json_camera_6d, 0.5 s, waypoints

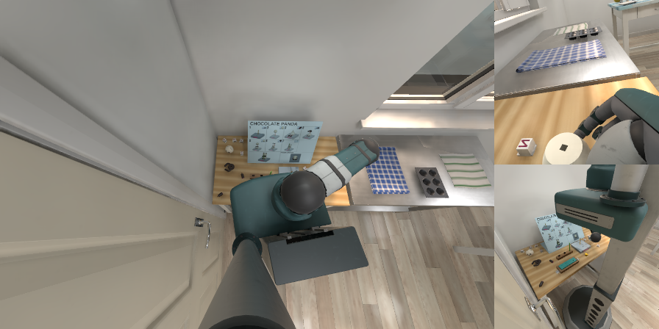R 407 82 1019, 17 -48 86, 95 31 -1, 31, tips 15 15 124, 15 78 125, 6 45 63. Base. Camera 1035, 0 -36 -93
{"arm": {"position": [0.407, 0.082, 1.019], "rotation": [0.260, -0.821, -0.509, 0.951, 0.309, -0.014], "gripper": 0.031, "thumb": [0.015, 0.015, 0.124], "index": [0.015, 0.078, 0.125], "middle": [0.006, 0.045, 0.063]}, "base": [0.000, 0.000, 0.000]}

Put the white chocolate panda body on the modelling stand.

{"arm": {"position": [0.322, 0.030, 0.966], "rotation": [0.110, -0.837, -0.535, 0.994, 0.093, 0.059], "gripper": 0.016, "thumb": [0.016, 0.026, 0.123], "index": [0.016, 0.067, 0.124], "middle": [0.006, 0.045, 0.063]}, "base": [0.000, 0.000, 0.000]}
